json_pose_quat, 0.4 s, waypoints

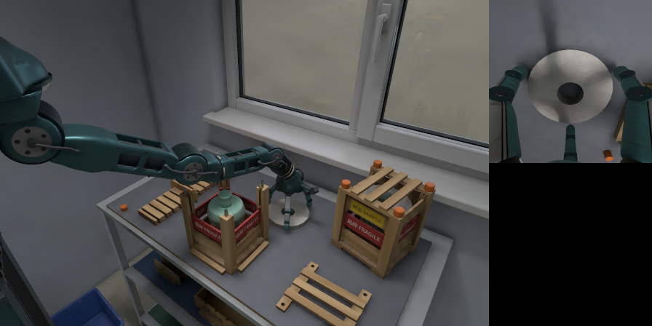R 695 -75 41, -1 0 -100, -97 26 1, 148, tips 0 -82 153, 72 41 153, -72 41 153. Base. Camera 92 -703 775, 48 70 -53, 81 -58 -4
{"arm": {"position": [0.695, -0.075, 0.041], "rotation": [0.003, 0.609, -0.793, -0.003], "gripper": 0.148, "thumb": [0.000, -0.082, 0.153], "index": [0.072, 0.041, 0.153], "middle": [-0.072, 0.041, 0.153]}, "base": [0.000, 0.000, 0.000]}

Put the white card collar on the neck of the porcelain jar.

{"arm": {"position": [0.696, -0.076, 0.030], "rotation": [0.002, 0.609, -0.793, -0.001], "gripper": 0.138, "thumb": [0.000, -0.079, 0.153], "index": [0.068, 0.040, 0.153], "middle": [-0.067, 0.039, 0.153]}}
